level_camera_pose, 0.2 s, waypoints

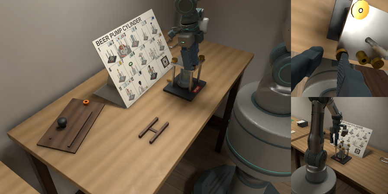R 191 522 874, 21 98 1, 55 -13 83, 32. Base. Camera 695, 0 62 78, 100 0 0
R548631468521598501555487583032 B500500500

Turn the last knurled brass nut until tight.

R552632468520598502555487583032 B500501500
